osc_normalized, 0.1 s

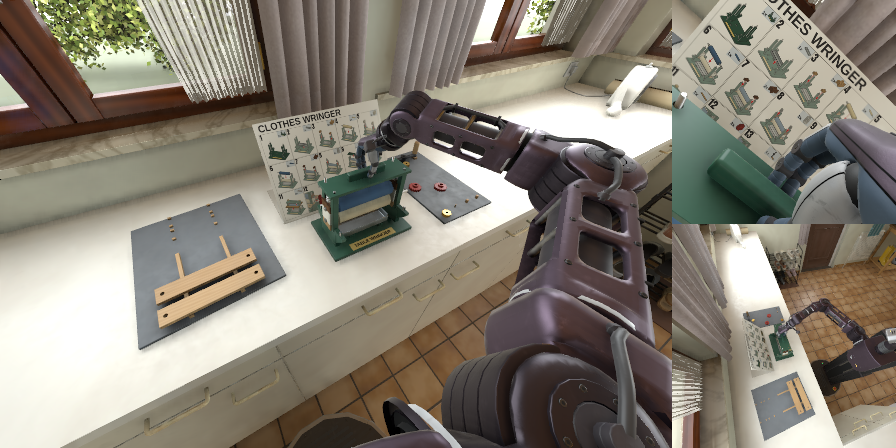R 553 -355 209, 4 1 -100, 100 -3 4, 21, tips 12 21 104, 20 54 105, 5 54 105, -9 36 47, -18 36 43. Base. Head -28 46. Camera 122 -41 559, 61 -32 -72, -47 -88 0

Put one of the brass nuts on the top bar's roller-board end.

[0.000, 0.000, 0.000, 0.000, 0.000, 0.000, 0.24, 0.006, 0.009, 0.006, 0.000, 0.000, 0.000, 0.000, 0.000, 0.000, 0.000, 0.000, 0.000, 0.000, 0.006, -0.005, 0.000, 0.000, 0.000, 0.000, 0.000]
